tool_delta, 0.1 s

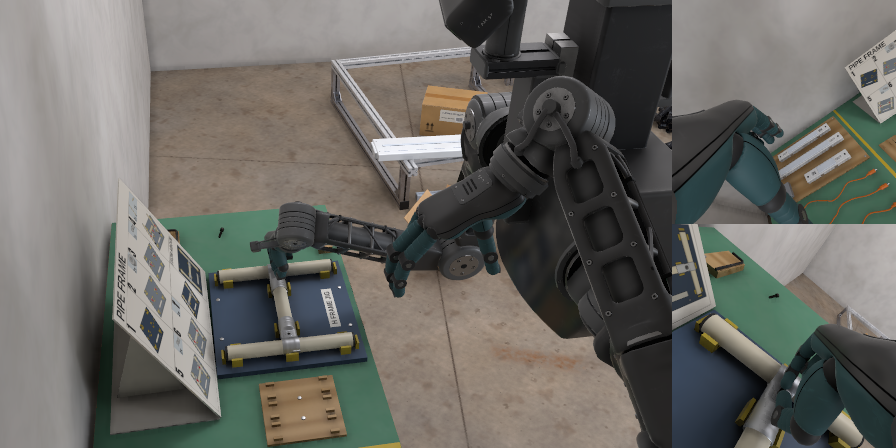R -101 1046 1295, 0 100 0, -30 0 95, 0, tips 17 35 107, 19 54 109, 7 45 64, -10 43 56. L 137 552 696, 0 100 0, 99 0 17, 96, tips 15 12 123, 21 -106 124, 4 -106 125, -13 -107 122. Base. Camera 1848, 1 58 82, 100 -2 0

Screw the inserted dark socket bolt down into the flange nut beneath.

R501500498500500467503t500496500i500504500m500500501r500500500 L499500500 B500500500
